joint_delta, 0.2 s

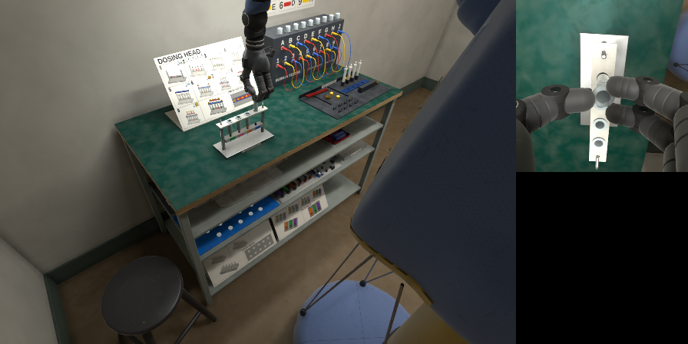R joints 121 21 -125 110 -60 18 0, 717 -61 984, 1 -1 -100, -100 8 -1, 10, tips 0 -18 158, 15 13 160, -15 15 160. Torso joints 670. Base. Camera 26 554 1474, 54 -49 -68, -67 -74 -1

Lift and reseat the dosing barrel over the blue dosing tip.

R496502500502503494501490t500502499i500499499m500497499 B500500500
